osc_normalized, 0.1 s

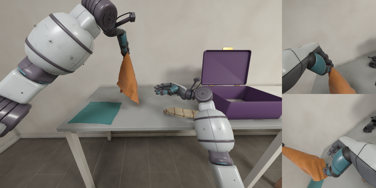R 889 -109 968, 0 99 -16, 100 0 0, 52, tips 22 22 153, 30 94 155, 6 94 154. L 903 86 1194, 48 -15 -87, -88 -8 -47, 0, tips 20 -49 154, 33 -60 154, 5 -62 155. Base. Head 0 24. Camera 284 0 1214, 91 0 -41, 0 -100 0

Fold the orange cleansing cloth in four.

[0.000, 0.000, 0.000, 0.000, 0.000, 0.000, 0.12, 0.000, 0.000, 0.000, 0.000, 0.000, 0.000, 0.000, 0.000, 0.000, 0.000, 0.000, 0.000, 0.000, 0.000, 0.000, 0.99, 0.000, 0.000, 0.000, 0.000, 0.000, 0.000, 0.000, 0.000, 0.000, 0.000, 0.000, 0.000, 0.000, 0.000]
